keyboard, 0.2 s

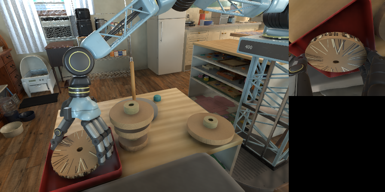R -215 388 383, -6 95 -30, 98 -1 -21, 152, tips 0 -98 172, 30 84 178, 0 92 177, -30 85 178. Base. Camera 431, -1 46 89, 100 3 0

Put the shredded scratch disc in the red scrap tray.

> f6 w1
